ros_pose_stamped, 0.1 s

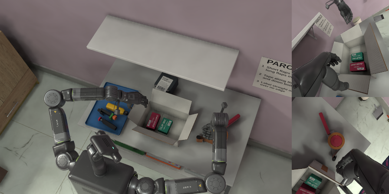R 495 -388 199, 4 74 -67, -3 -67 -74, 0, tips 15 41 124, 21 51 126, 4 50 125, -12 51 122, -28 53 110. L 497 10 224, 11 -2 -99, -45 89 -7, 72, tips 15 -3 124, 21 -90 125, 4 -90 125, -12 -90 122, -27 -92 108. Base. Camera -232 -532 1856, 42 28 -86, 37 -92 -11
right_pose: {position: {x: 0.4952, y: -0.3882, z: 0.1987}, orientation: {x: -0.914, y: 0.020, z: -0.011, w: 0.405}}
right_gripper: {position: 0.0000}
right_thumb: {thumb_x: 0.0148, thumb_y: 0.0408, thumb_z: 0.1243}
right_index: {index_x: 0.0213, index_y: 0.0509, index_z: 0.1257}
right_middle: {middle_x: 0.0042, middle_y: 0.0497, middle_z: 0.1252}
right_ring: {ring_x: -0.0123, ring_y: 0.0507, ring_z: 0.1218}
right_little: {little_x: -0.0275, little_y: 0.0532, little_z: 0.1095}
left_pose: {position: {x: 0.4966, y: 0.0102, z: 0.2245}, orientation: {x: -0.231, y: 0.971, z: -0.025, w: 0.051}}
left_gripper: {position: 0.0715}
left_thumb: {thumb_x: 0.0147, thumb_y: -0.0035, thumb_z: 0.1244}
left_index: {index_x: 0.0213, index_y: -0.0901, index_z: 0.1254}
left_middle: {middle_x: 0.0036, middle_y: -0.0899, middle_z: 0.1254}
left_ring: {ring_x: -0.0121, ring_y: -0.0904, ring_z: 0.1218}
left_little: {little_x: -0.0275, little_y: -0.0922, little_z: 0.1082}
base: {forward: 0.0000, left: 0.0000, turn_left: 0.000}

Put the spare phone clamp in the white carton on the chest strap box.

right_pose: {position: {x: 0.4955, y: -0.3880, z: 0.1991}, orientation: {x: -0.914, y: 0.020, z: -0.012, w: 0.405}}
right_thumb: {thumb_x: 0.0157, thumb_y: 0.0446, thumb_z: 0.1233}
right_index: {index_x: 0.0211, index_y: 0.0475, index_z: 0.1245}
right_middle: {middle_x: 0.0043, middle_y: 0.0491, middle_z: 0.1249}
right_little: {little_x: -0.0270, little_y: 0.0534, little_z: 0.1094}
left_pose: {position: {x: 0.4906, y: 0.0701, z: 0.2245}, orientation: {x: -0.332, y: 0.942, z: -0.026, w: 0.048}}
left_thumb: {thumb_x: 0.0149, thumb_y: -0.0031, thumb_z: 0.1244}
left_index: {index_x: 0.0212, index_y: -0.0905, index_z: 0.1253}
left_middle: {middle_x: 0.0037, middle_y: -0.0905, middle_z: 0.1254}
left_ring: {ring_x: -0.0121, ring_y: -0.0902, ring_z: 0.1218}
left_little: {little_x: -0.0281, little_y: -0.0925, little_z: 0.1082}
